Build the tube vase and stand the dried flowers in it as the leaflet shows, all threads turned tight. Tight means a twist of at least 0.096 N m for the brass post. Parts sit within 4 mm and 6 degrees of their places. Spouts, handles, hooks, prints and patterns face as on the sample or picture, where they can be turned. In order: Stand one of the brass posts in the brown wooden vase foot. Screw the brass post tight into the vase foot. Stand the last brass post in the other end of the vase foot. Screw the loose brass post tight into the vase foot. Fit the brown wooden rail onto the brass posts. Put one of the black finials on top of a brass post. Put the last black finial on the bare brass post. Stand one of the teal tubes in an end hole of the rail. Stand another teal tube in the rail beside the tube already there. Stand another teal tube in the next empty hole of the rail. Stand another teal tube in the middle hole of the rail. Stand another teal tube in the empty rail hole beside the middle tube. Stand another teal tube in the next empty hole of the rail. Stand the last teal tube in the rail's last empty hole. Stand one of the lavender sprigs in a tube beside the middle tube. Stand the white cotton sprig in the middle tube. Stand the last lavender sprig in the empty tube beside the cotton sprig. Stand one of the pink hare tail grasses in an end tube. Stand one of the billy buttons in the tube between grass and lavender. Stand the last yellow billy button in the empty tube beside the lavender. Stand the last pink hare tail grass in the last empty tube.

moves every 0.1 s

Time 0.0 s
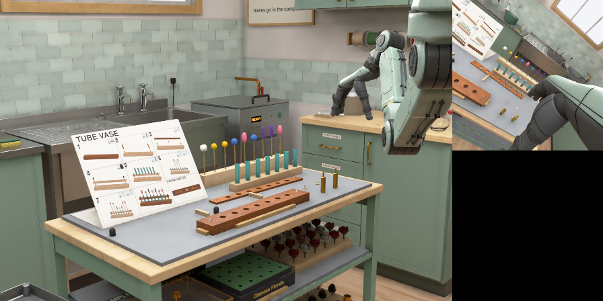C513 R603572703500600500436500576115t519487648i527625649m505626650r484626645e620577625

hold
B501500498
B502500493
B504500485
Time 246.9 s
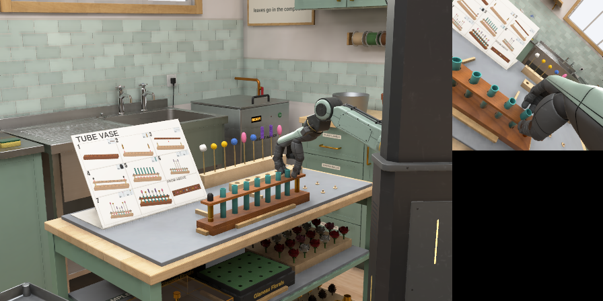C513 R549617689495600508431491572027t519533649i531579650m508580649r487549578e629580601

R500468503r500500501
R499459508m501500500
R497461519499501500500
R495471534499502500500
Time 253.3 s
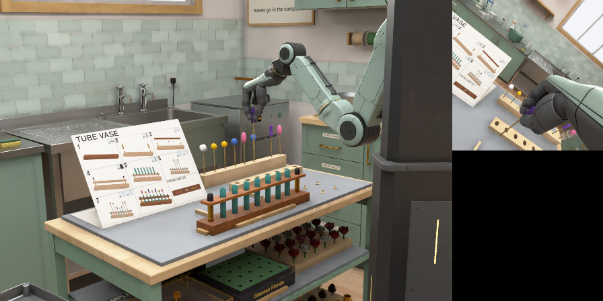C513 R522575717492599509429488570002t520545648i531563649m508569650r487551570e595575643

R491499447499496499500
R491499447499495500500
R491499447499495500500
R492499447499496500500
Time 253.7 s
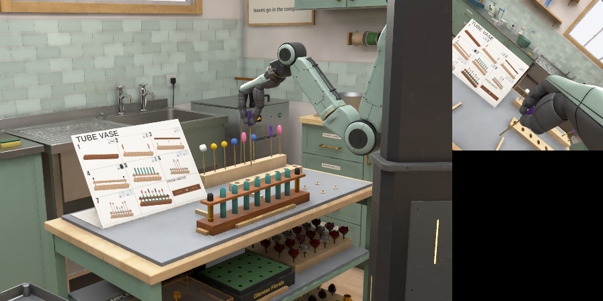C513 R518574694492599508425488565002t520545648i531563649m508569650r487551570e598578632

R492499447499496500500
R492499448499496500500
R491499449499496500500
R492499453499496500500
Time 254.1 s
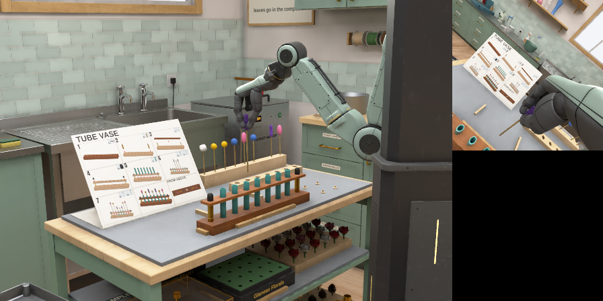C513 R514574674491599508422488562002t520545648i531563649m508569650r487551570e601580623

R494499463499497500500i499500500m500495497r500500499
R497500476499498500500
R499500490
hold
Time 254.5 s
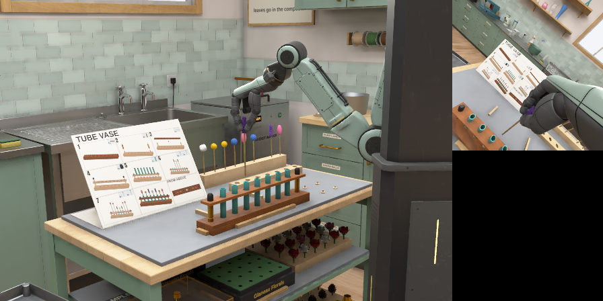C513 R512574660491599507420488559002t520545648i530564649m508569649r487551569e602580620

hold
hold
R501502493
R503503487499500501500
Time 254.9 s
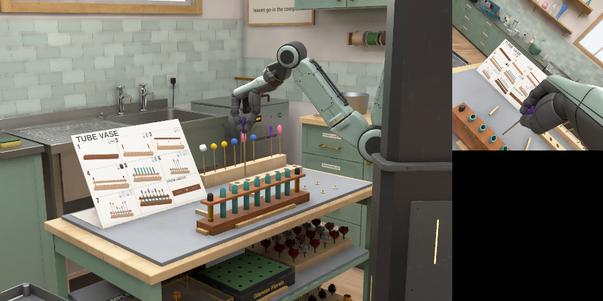C513 R512574659491599506420489559002t520545648i530564649m508568649r487551569e602580620

R505503487
R505503490499500501500
R502504494
R500506498t499506498m500496499
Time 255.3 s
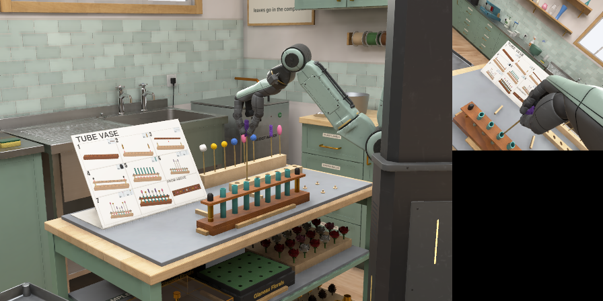C513 R513575654489599505420488559002t520545648i530564649m508568649r487551569e606581618

R500507500
R500506500
R500504500
hold
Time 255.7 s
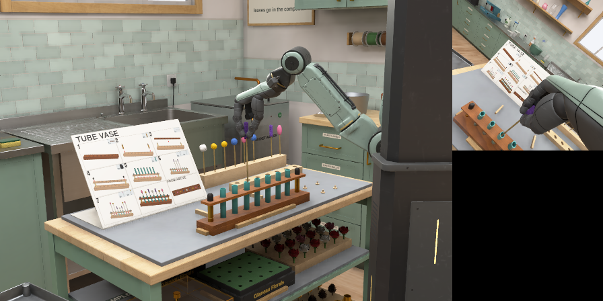C513 R513577654489599505420488559001t519546648i530564649m508569649r487551569e608581617

hold
hold
R499517502
R498533503499500499500
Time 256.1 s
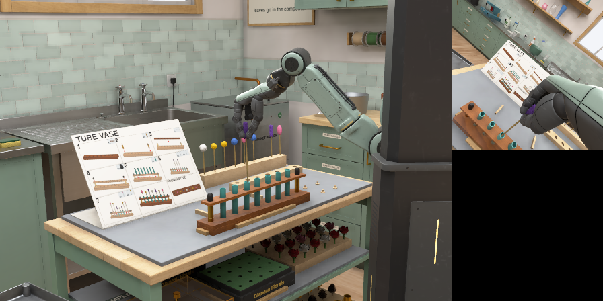C513 R513579654489599505420488559000t520547648i530564650m508569649r487551569e609581617

R498542503498500498500t498503499i500499500
R497542504498500498500t501503500i500498500m500499500
R498537504
R499531502499500499500i500498499
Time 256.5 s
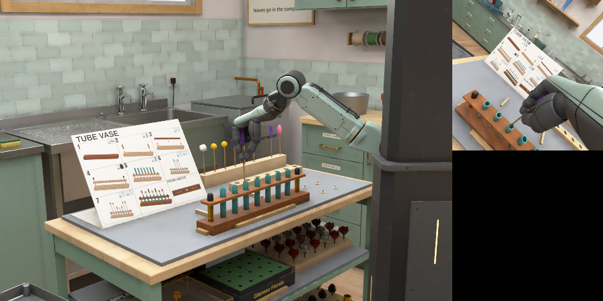C513 R512597656492600503420492559000t519550647i530563650m508565648r487551569e616582615

R499516501t501502499i500498499
R500505500500500500500m500499500
hold
hold
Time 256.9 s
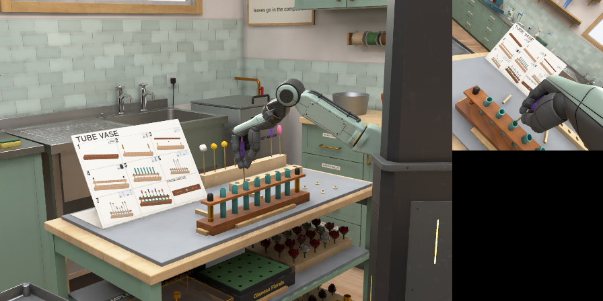C513 R512601656493600502420493559000t519551647i531563649m508565649r487551569e617582614

R501505499501500501500
R502511498502500502500
R503513497502500502500
R504513497502500502500
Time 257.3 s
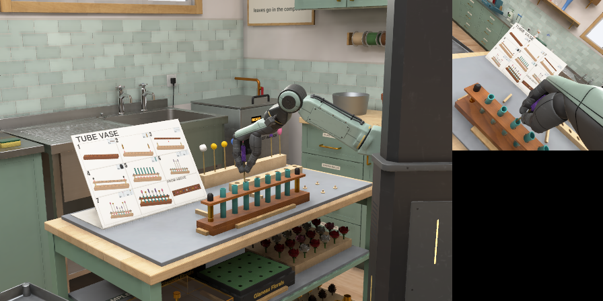C513 R513605655491599504420490559000t519551647i531563649m508565649r487551569e621582613

R503513498502500502500
R503512498502500502500
R504508497503500503500
R504504496503500503500
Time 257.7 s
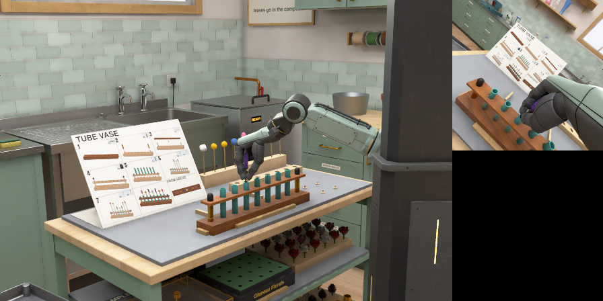C513 R514610654487599508420485558000t519551647i531563649m508565649r487551569e627581611

R503501497502500502500
hold
Ri499498500
hold
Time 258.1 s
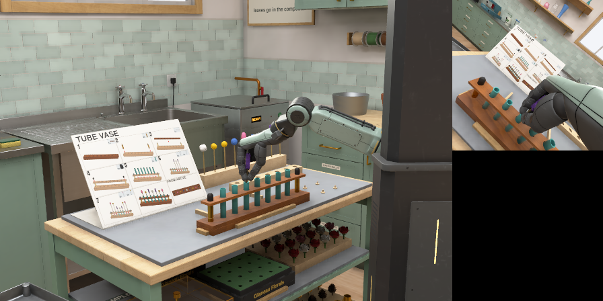C513 R515611653486599510420483558000t519551647i531563650m508565649r487551569e630581611

R499500500
Rt501501500i500498499
Rt500500501i500499499m500501500r500500501
Rt500497501i500502500m500504501r500499502
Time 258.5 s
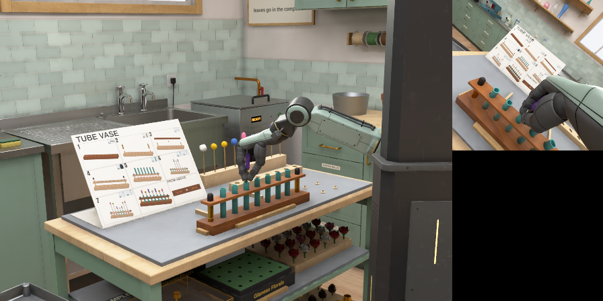C513 R514611653486599510420483558000t519550647i530562649m508565649r487551569e629581611

Rt500488501i501511501m500511501r500498506
Rt500480501i503522502m500517501r500497508
Rt500481501i500515500m500516501r500498508
Ri499512499m500510500r500500505
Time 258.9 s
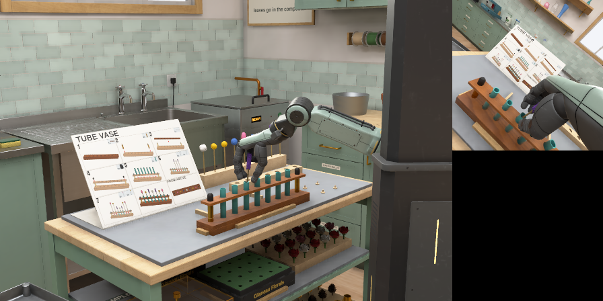C513 R514611653486599510420483558029t519533649i532580651m508581650r487548577e629581611

hold
hold
hold
hold
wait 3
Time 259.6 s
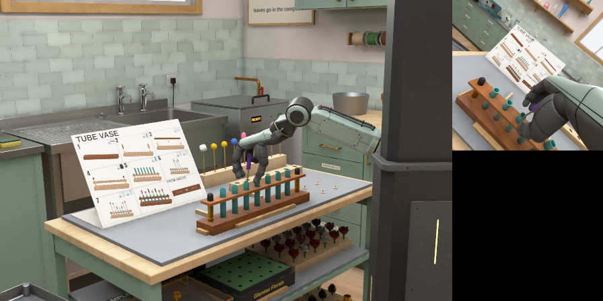C513 R514611653486599510420483558038t519528649i530585650m508585650r487548580e629581611

R500490500
R500476500
R500463500
R501454500
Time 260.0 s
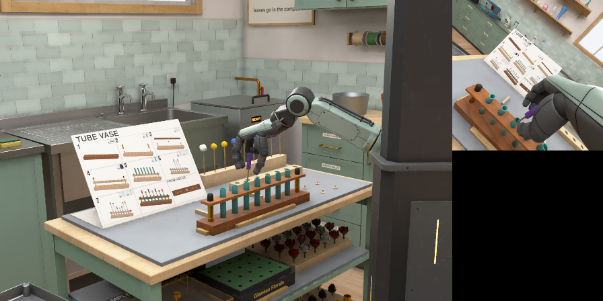C513 R514601653485598510420482558038t519528649i530585650m508585650r487548580e626581612

R500450501
R499450502
R495460510
R490475521499501498500
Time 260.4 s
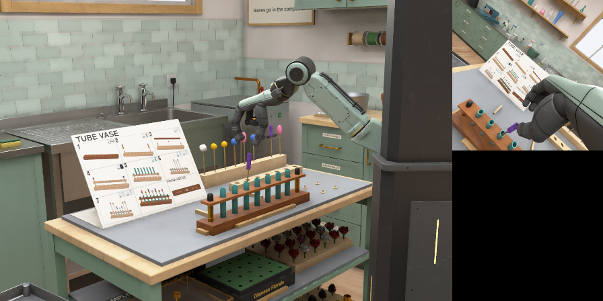C513 R514580655485598510420482558038t519528649i530585650m508585650r487548580e614581615

R485489533
R480500543498501498500
R479505547498501498500
R479505548499502498500
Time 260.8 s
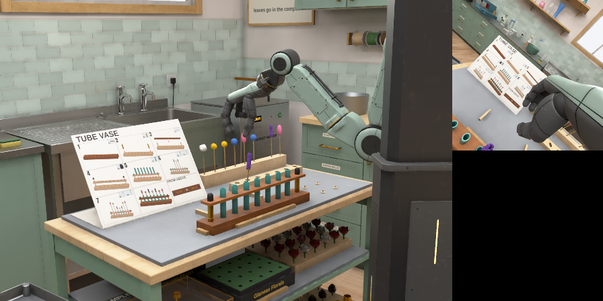C513 R507578670489599507421487560038t519528649i530585650m508585650r487548580e599579624

R479505548499502498500
R478505548499501498500
R478506549499501498500
R478506549500502498500
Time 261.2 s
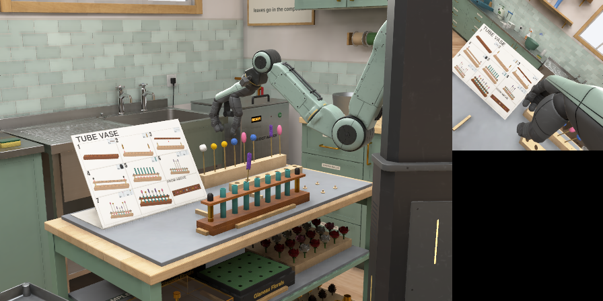C513 R498581692493600505421491561038t519528649i530585650m508585650r487548580e587574636

R478506548500502499500
R479506548499502499500
R479505548499502499500
R478505548500501499500
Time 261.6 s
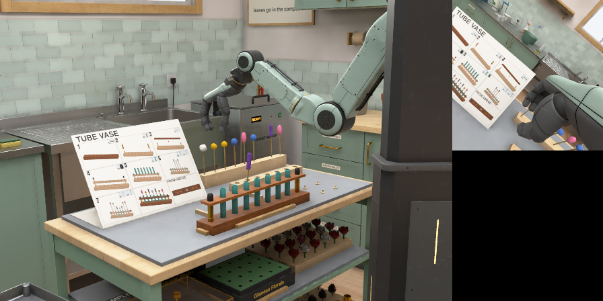C513 R488584716496600502423496564038t519528649i530585650m508585650r487548580e576565650

R479507546500501498500
R480508542500502499500
R483513537500502499500
R486522530
